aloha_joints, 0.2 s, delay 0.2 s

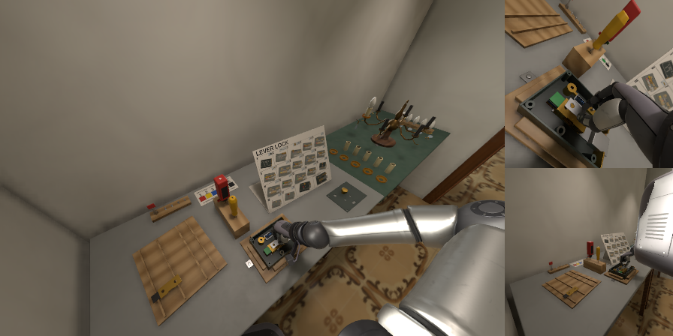R joints 129 64 14 133 25 26 -99, 384 -156 892, -3 7 -100, 90 43 0, 1, tips 13 30 103, 14 49 104, 5 38 53, -8 37 47. Torso joints 826. Base. Camera 132 -17 1505, 72 -13 -68, -17 -98 0
[2.259, 1.110, 0.241, 2.328, 0.433, 0.451, -1.736, 0.01, 0.013, 0.030, 0.103, 0.014, 0.049, 0.104, 0.005, 0.038, 0.053, -0.008, 0.037, 0.047, 0.826, 0.000, 0.000, 0.000]

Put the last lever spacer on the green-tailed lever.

[2.245, 1.104, 0.258, 2.331, 0.430, 0.460, -1.725, 0.00, 0.013, 0.034, 0.101, 0.014, 0.045, 0.103, 0.005, 0.038, 0.052, -0.008, 0.037, 0.047, 0.826, 0.000, 0.000, 0.000]
